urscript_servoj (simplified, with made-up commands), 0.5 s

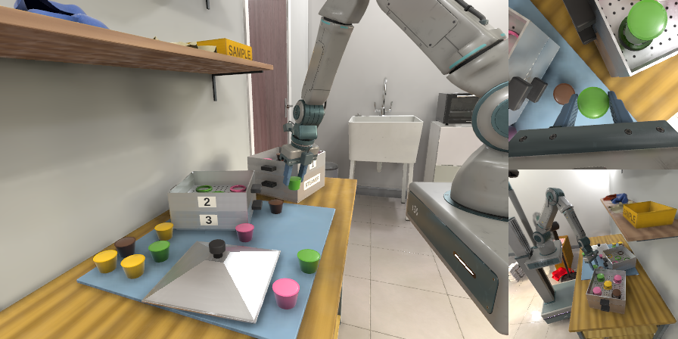R joints 28 35 -13 120 28 9 -16, 443 -320 106, 20 -22 -95, -75 -66 -1, 47. Torso joints 537. Camera 401 543 382, 18 -95 -27, -98 -18 -4
servoj([0.4939, 0.6184, -0.2191, 2.0875, 0.4834, 0.1638, -0.2710])
rq_move(147)
set_torso([0.537])

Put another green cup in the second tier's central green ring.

servoj([0.1222, 0.5891, -0.4567, 1.9122, 0.3935, 0.4216, -0.0331])
rq_move(150)
